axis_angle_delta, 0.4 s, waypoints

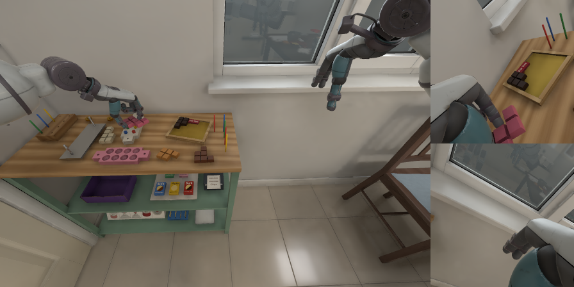R 748 -235 281, 0 0 -100, 100 0 0, 119, tips 21 -14 152, 30 130 154, 6 130 155. L 713 450 112, 1 2 -100, -88 47 1, 28, tips 21 -25 153, 22 -90 155, 9 -55 79. Base. Camera 232 14 519, 70 12 -70, 17 -99 0

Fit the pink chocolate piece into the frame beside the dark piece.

right position: 0.0 0.0 0.0; rotation: 0.75 0.38 0.53 0.1
left position: 3.7 -8.6 -0.1; rotation: -0.02 0.02 -1.00 30.5; gripper: 1.3; thumb: 0.1 -1.1 -0.2; index: 0.1 1.1 -0.2; middle: 0.0 0.0 0.0
base: 0.0 0.0 0.0
